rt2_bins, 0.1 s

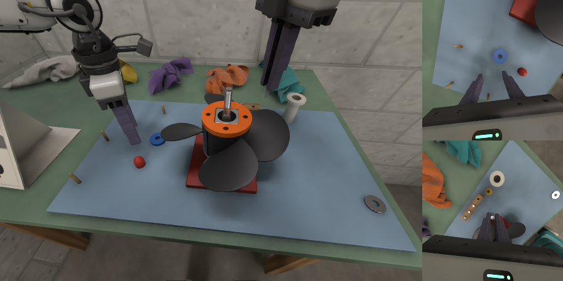R 494 -128 163, 1 0 -100, -91 -41 -1, 12. L 464 202 42, -1 0 -100, -91 -41 1, 56. Base. Head 0 48. Camera 149 0 355, 67 0 -74, 0 -100 0

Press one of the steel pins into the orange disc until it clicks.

0 110 131 137 128 128 128 255 128 128 128 128 128 128 143 128 128 128 128 128
